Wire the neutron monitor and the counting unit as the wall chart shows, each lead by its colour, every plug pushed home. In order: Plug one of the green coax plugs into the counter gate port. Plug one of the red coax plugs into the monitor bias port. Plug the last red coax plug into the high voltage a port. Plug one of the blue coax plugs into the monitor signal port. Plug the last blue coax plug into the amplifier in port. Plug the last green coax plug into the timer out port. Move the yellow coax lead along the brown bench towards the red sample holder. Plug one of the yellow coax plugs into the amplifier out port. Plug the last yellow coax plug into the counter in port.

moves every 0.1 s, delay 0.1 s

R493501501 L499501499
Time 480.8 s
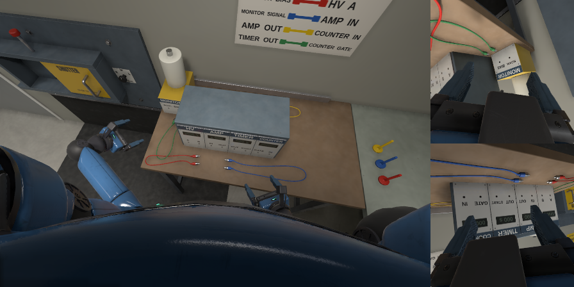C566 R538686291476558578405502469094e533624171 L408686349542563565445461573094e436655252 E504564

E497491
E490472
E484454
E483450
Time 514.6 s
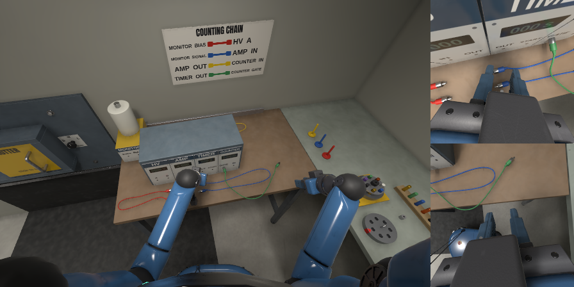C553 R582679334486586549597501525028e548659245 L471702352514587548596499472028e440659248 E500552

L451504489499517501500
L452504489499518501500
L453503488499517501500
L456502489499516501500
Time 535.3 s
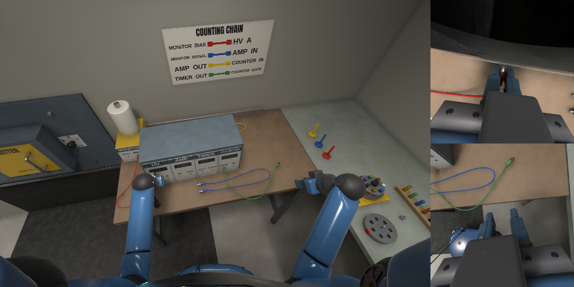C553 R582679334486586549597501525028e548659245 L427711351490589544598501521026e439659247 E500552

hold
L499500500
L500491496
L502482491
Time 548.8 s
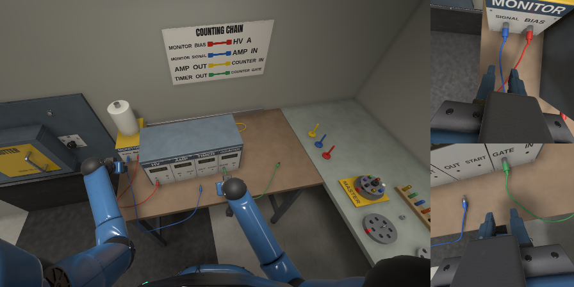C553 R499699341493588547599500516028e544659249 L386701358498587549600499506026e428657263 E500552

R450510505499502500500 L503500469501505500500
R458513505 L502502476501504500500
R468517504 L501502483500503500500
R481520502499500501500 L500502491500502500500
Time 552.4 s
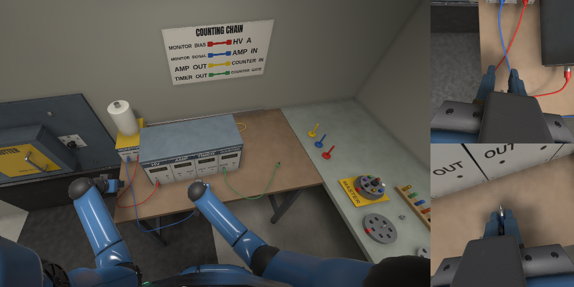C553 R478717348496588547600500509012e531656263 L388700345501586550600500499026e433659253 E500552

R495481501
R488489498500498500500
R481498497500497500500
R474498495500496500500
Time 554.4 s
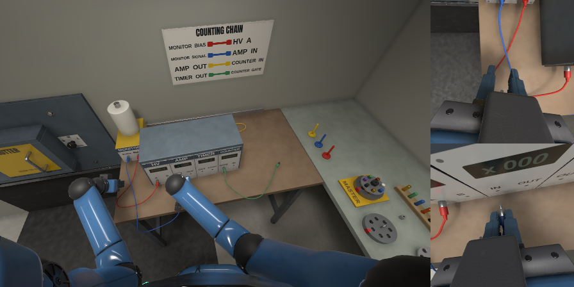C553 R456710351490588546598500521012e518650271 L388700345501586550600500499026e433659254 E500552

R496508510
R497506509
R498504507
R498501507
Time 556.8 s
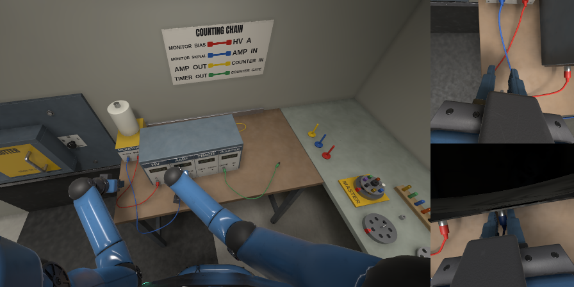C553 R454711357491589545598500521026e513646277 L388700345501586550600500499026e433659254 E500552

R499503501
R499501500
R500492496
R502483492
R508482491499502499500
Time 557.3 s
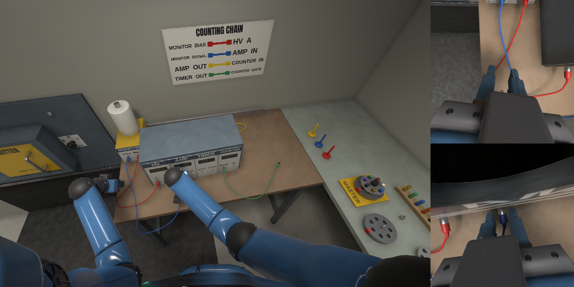C553 R454708355491589545598500521026e515648274 L388700345501586550600500499026e433659253 E500552

R515484494499503499505
R526490499500505500500
R536496504500508500500
R544499508500510500500
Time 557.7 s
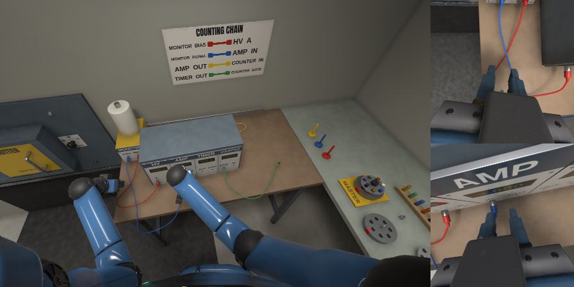C553 R466701353495589545599500513031e522652270 L388700345501586550600500499026e433659254 E500552

R549500510500511500497
R551501510500511499500
R551501510501511499500
R551500510501511500500
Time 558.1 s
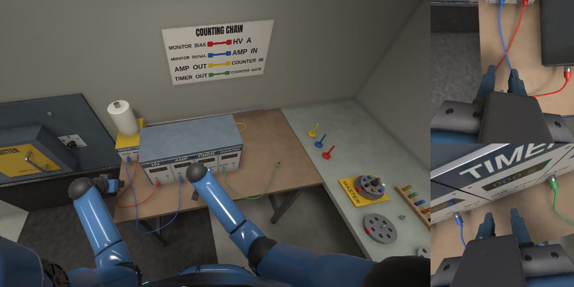C553 R489700357502589546600500496028e531655266 L388700345501586550600500499026e432659253 E500552

R551500510500511500500
R551500511500511499500
R551501511500511499500
R550502511500511499500
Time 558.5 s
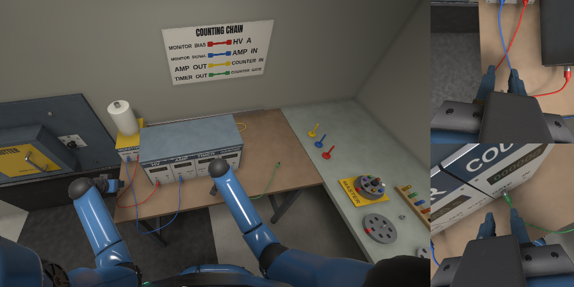C553 R512699361509589545598500480028e538657264 L388700345501586550600500499026e432659254 E500552

R550503511500512499500
R550503512500512500500
R550504513500511500500
R550505513501511499500
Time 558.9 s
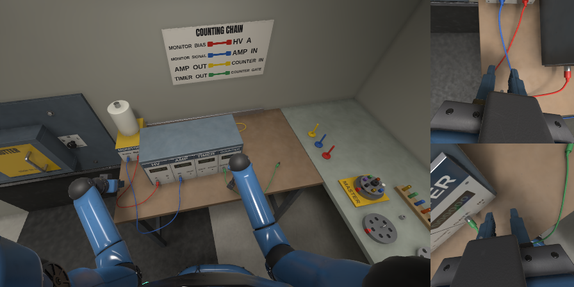C553 R535700365517589542593500463028e542657265 L388700345501586550600500499026e433659254 E500552

R550505514501511499500
R550504514500511499500
R549504514500511499500
R547504514500511500500
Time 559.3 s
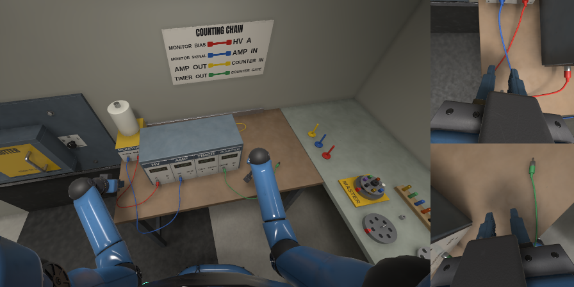C553 R558702371524589540585500448028e546656269 L388700345501586550600500499026e433659254 E500552

R544504514500510500500
R536508511500508499500
R526513508500507499500
R514517506
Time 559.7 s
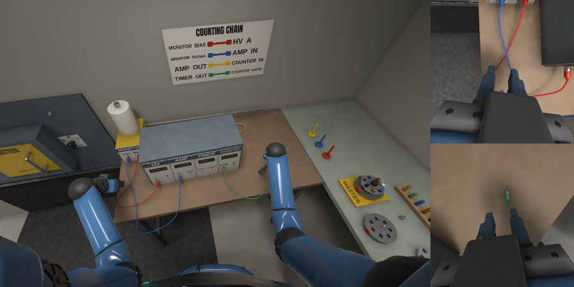C553 R574705375529589536578500437028e549654276 L388700345501586550600500499026e432659253 E500552

R505519503
R500512501
hold
hold
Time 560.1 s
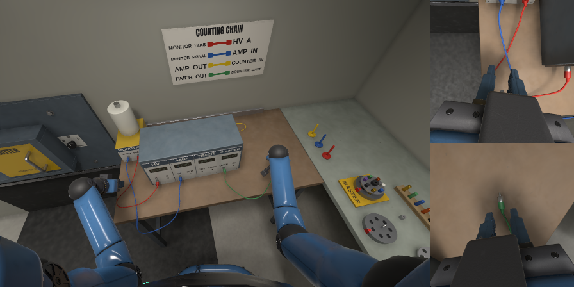C553 R576710376530589536577500437028e550653276 L388700345501586550600500499026e433659253 E500552

hold
R502511506500502500500
R505521510
R507524512500502500500
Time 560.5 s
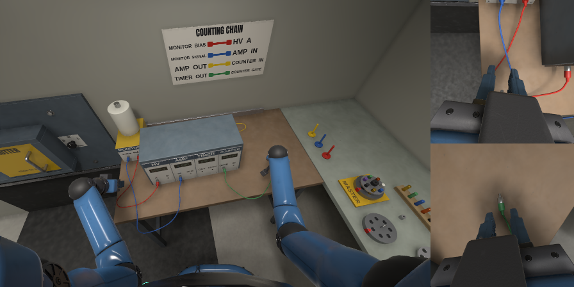C553 R577714378530588535576500435028e550652279 L388700345501586550600500499026e433659254 E500552

R506522511500503500500
R504518508
R503512506
R501506503
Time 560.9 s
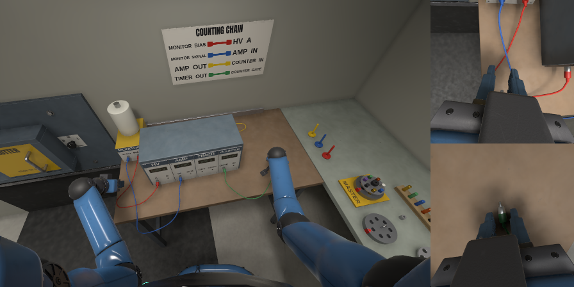C553 R580721381531588535574500433028e551649285 L388700345501586550600500499026e432659253 E500552

hold
R498502501
R499502502500501500472
hold
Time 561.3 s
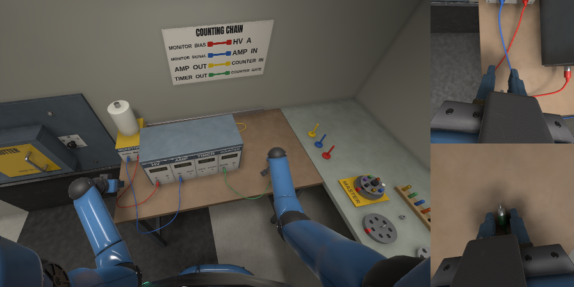C553 R580722381531588535574500433028e552649285 L388700345501586550600500499026e433659254 E500552

R499501501500500500500
hold
hold
R499502501
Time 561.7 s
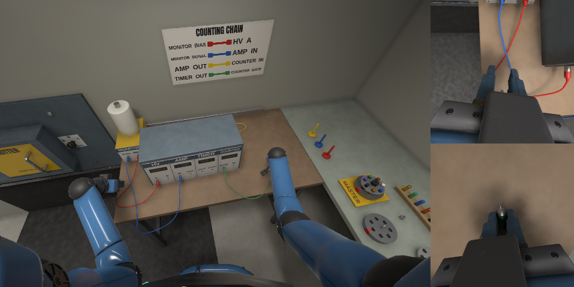C553 R580722381531588535574500433013e552649285 L388700345501586550600500499026e433659254 E500552

hold
hold
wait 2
R497493499
R495483496500499500500
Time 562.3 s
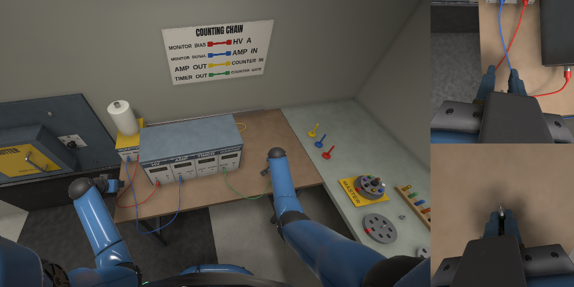C553 R580720381531588535574500433013e551650284 L388700345501586550600500499026e432659253 E500552

R490475493500498500500
R484471489500496500500
R474470484500492499500
R465472481500489499500
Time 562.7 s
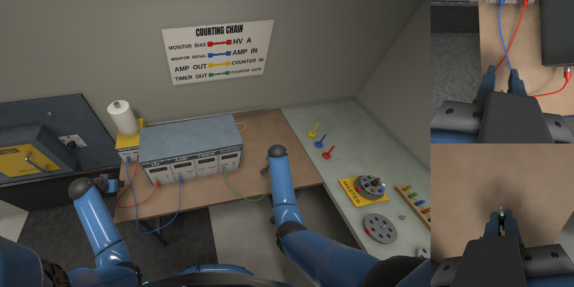C553 R571706374528588538580500440013e549654275 L388700345501586550600500499026e432659254 E500552

R458478479499486500500
R453485479499484500500
R450489479500483500500
R449490479500482500500
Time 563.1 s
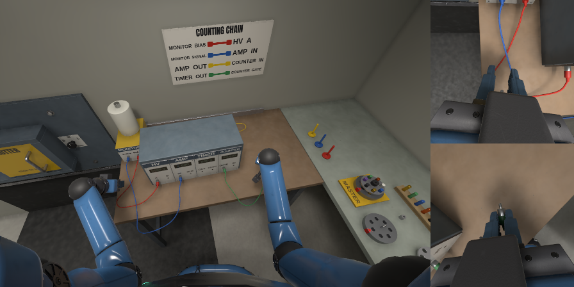C553 R553699365520588543591500458013e546657263 L388700345501586550600500499026e433659254 E500552

R448492479499482500500
R447494480499483500500
R447497483500484500500
R445499485500484501500
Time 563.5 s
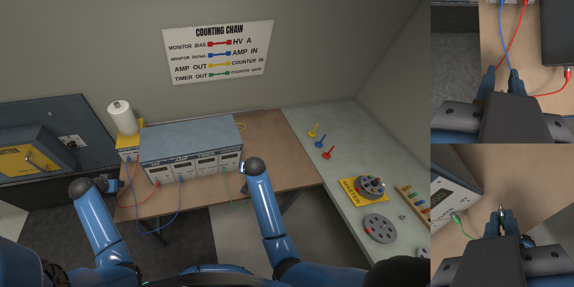C553 R528695356508588547599499485013e544659255 L388700345501586550600500499026e433659254 E500552

R445502486499485501500
R444503487499485500500
R444504488500485500500
R445506489500486501500
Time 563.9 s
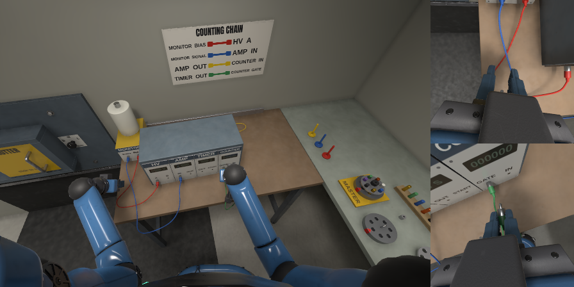C553 R507695350498588547600499505013e542659254 L388700345501586550600500499026e432659254 E500552

R450512492499488501500
R456518497499491500500
R465523503500494500500
R473525509500496500500
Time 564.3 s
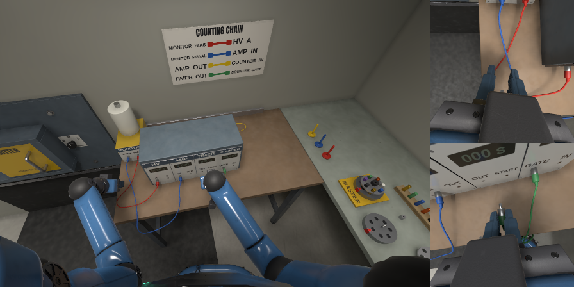C553 R488702348492588546598499519013e537658258 L388700345501586550600500499026e433659254 E500552

R482519515
R489511517
R495506512
R498503505
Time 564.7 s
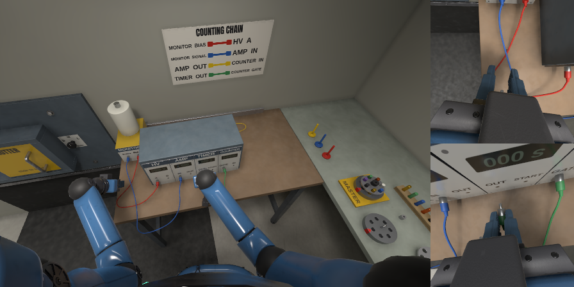C553 R483707353491588546598500520013e533656263 L388700345501586550600500499026e433659253 E500552

hold
hold
hold
R498506506
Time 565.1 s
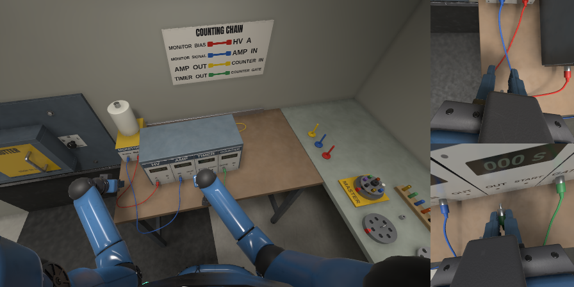C553 R483707354491588546598500520013e533656263 L388700345501586550600500499026e432659254 E500552

R496509511
R496509512500500501500
R497508511
R497506509
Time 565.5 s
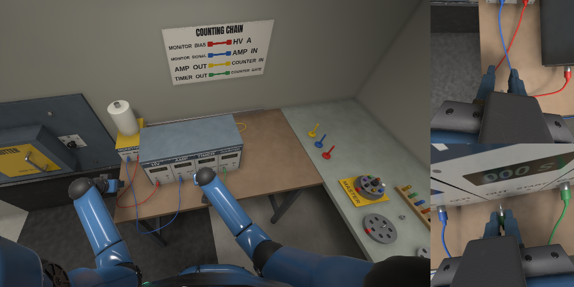C553 R482711358490588546598500520013e531655267 L388700345501586550600500499026e433659253 E500552

R497503508
R498502506
R498501506
R498501507
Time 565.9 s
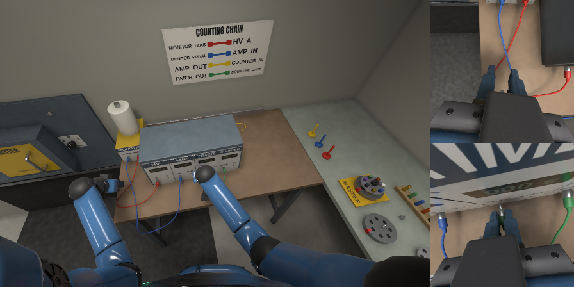C553 R482711360490588546598500520013e530654269 L388700345501586550600500499026e433659254 E500552

R497502507
R498502507
R498502508
R497502510
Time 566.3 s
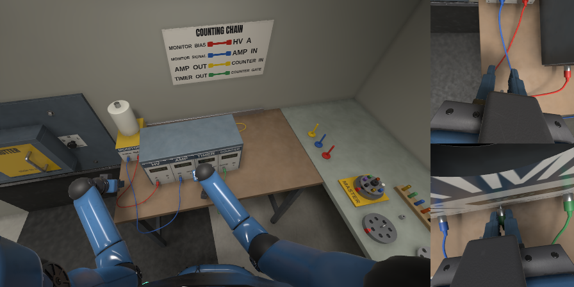C553 R481711362490589545598501521013e529653271 L388700346501586551600500499026e432659254 E500552

R497502511
R497502511
R497502510
hold
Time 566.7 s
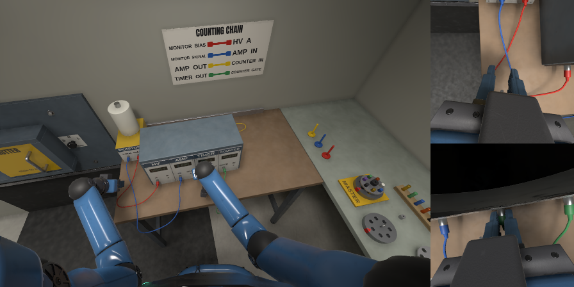C553 R481711364490589545598500520013e528653273 L388700346501586551600500499026e432659254 E500552

R497502510
hold
hold
R498502505501500500500
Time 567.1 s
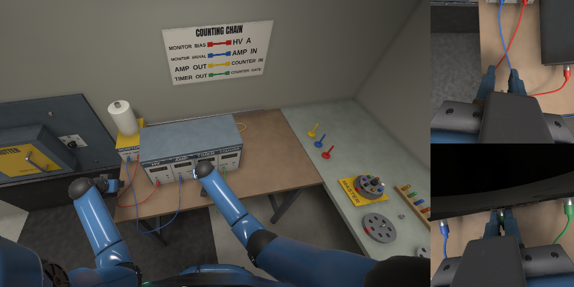C553 R481711364490589545598500520013e528653274 L388699346501586551600500499026e432659255 E500552

R499502501500500500500
R499502500
R499502500500500500515
R499502501500500500513
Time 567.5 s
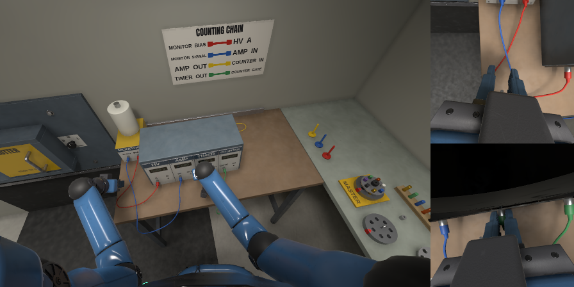C553 R481711362490589545598501520013e529653271 L388700345501586550600500499026e433659253 E500552

hold
hold
hold
hold
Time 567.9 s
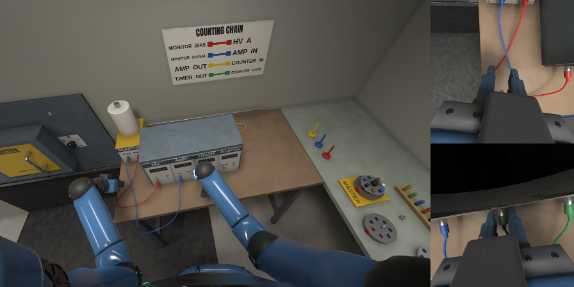C553 R481711363490589545598501520026e529653271 L388700345501586550600500499026e433659253 E500552

R499500500
R500491495
R502483491
R508481492501501500500
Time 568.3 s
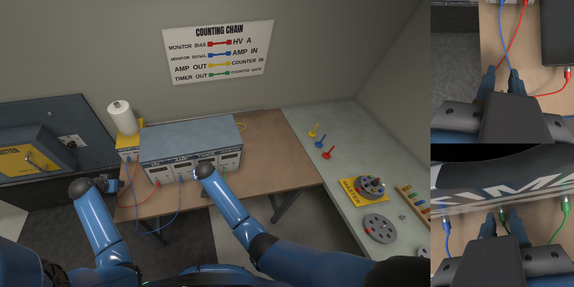C553 R482705360490589545598501520026e530654269 L388700345501586550600500499026e433659253 E500552

R516485495501502500505
R527491500501503500500
R537496505501504500500
R545501508502505500500
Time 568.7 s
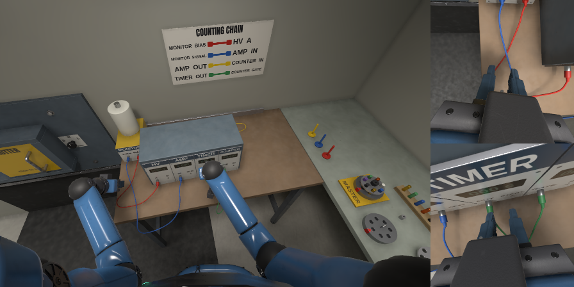C553 R494701359492588547599501516030e536656264 L388700345501586550600500499026e433659254 E500552

R549503510502506500500
R551504511502507500497
R551503511503507500500
R551503511503506500500
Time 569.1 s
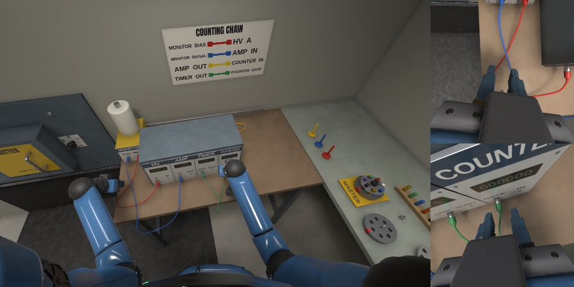C553 R519702364496586551600501506028e542658259 L388700345501586550600500499026e432659254 E500552

R551503511503506499500
R551503512502506499500
R551504512502507499500
R551504512503507499500
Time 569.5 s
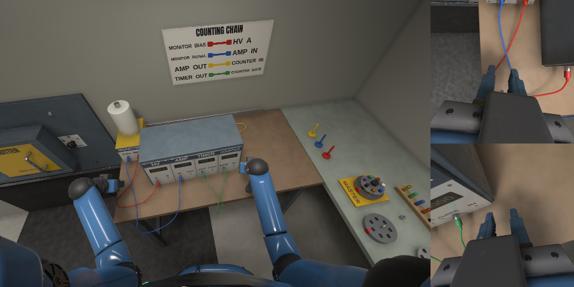C553 R540702368501584554600501498028e546658258 L388700345501586550600500499026e432659254 E500552

R551503511503506499500
R551503511502506500500
R551503511502507499500
R551503511503507499500
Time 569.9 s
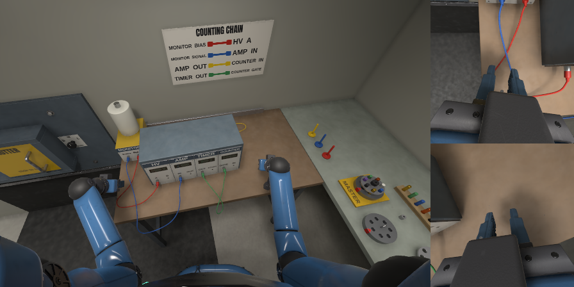C553 R566703372507582557599501487028e549658261 L388700345501586550600500499026e432659254 E500552

R551503511503506499500
R551503511502506499500
R552501511502507499500
R552501511502507499500
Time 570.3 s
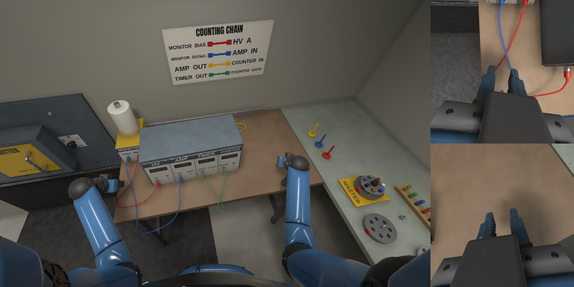C553 R586704376512580559598501479028e554656266 L388700345501586550600500499026e433659254 E500552

R551500510503506499500
R548500510503506499500
R545501509502506499500
R538506508501505499500
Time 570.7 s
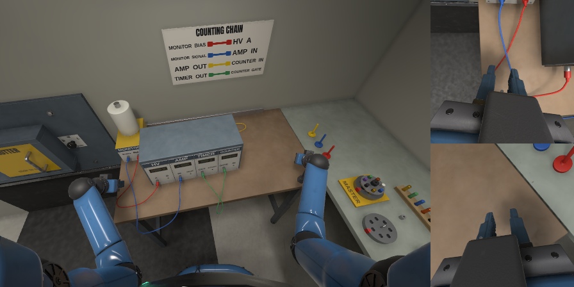C553 R611704380519577561595501469028e561653274 L388700345501586550600500499026e432659254 E500552

R529511506501504499500
R516516504
R505517502
R500511501
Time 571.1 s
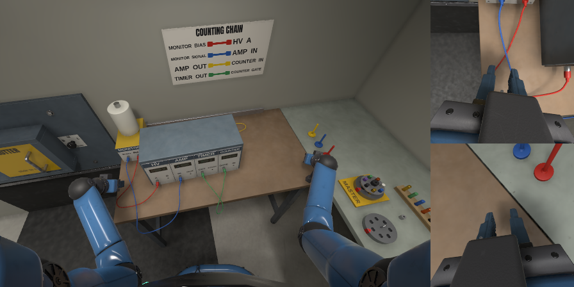C553 R617710381521577561594501467028e565651278 L388700345501586550600500499026e432659253 E500552

hold
R498501501
hold
hold
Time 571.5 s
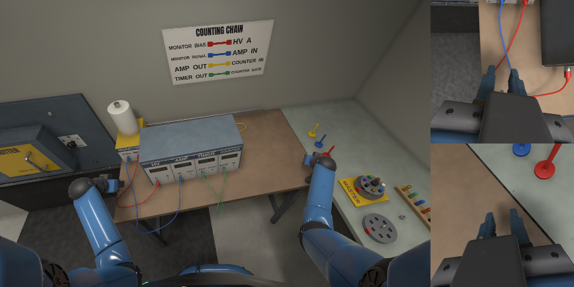C553 R617711381521577561594501467028e566651278 L388700345501586550600500499026e432659254 E500552

hold
B501499503
B503495513
B507490528
B510484542
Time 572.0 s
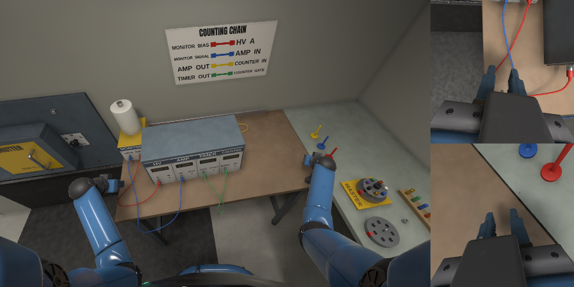C553 R617710382521576561594501467028e566651279 L388700346501586551600500499026e433659254 E500552

B513480552
B516477561
B518475568
B519474571
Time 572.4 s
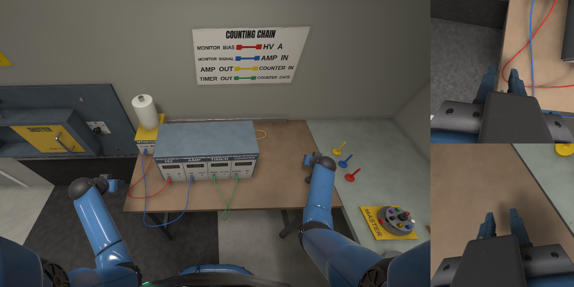C553 R617711382521577561594501467028e565651278 L387700345501586550600500499026e432659254 E500552

B519475571
B518476567
B515478561
B513482551
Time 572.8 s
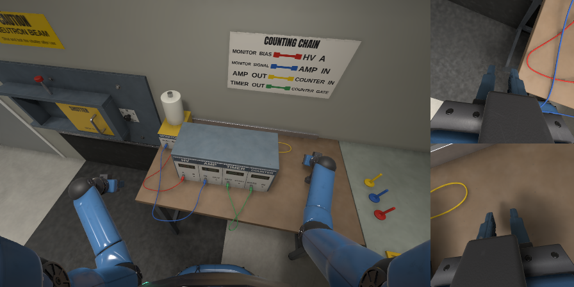C553 R617711381521577561594501467028e565651277 L388700345501586550600500499026e432659253 E500552

B510486539
B506491525
B502496512
hold
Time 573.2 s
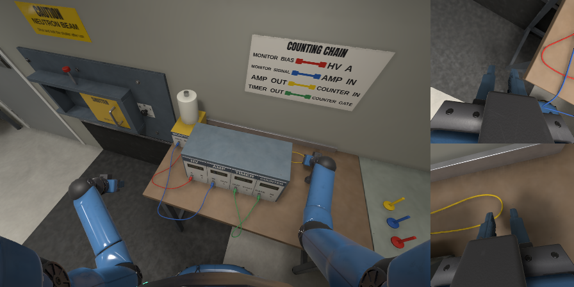C553 R617711381521577561594501467028e565651277 L387700345501586550600500499026e432659253 E500552

hold
hold
hold
hold
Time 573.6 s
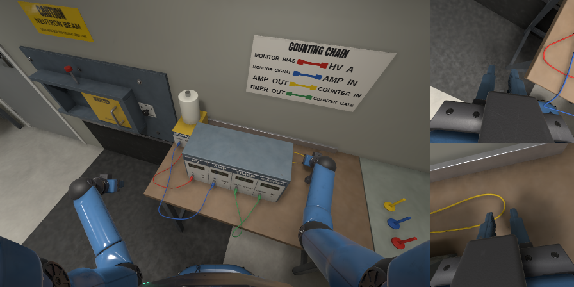C553 R617711382521577561594501467028e566651278 L388700346501586550600500499026e433659254 E500552

hold
hold
hold
R502508508500502500500
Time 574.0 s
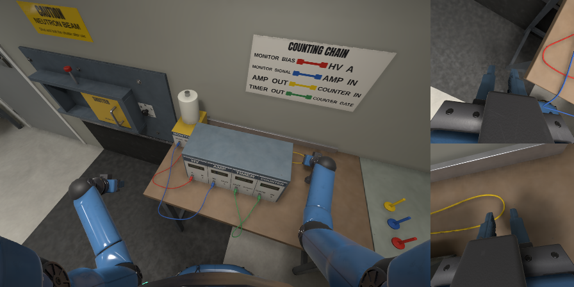C553 R617711381521577561594501467028e566651278 L388700345501586550600500499026e432659253 E500552

R506516516500505499500
R507520519500505499500
R506520517
R505515513499501500500
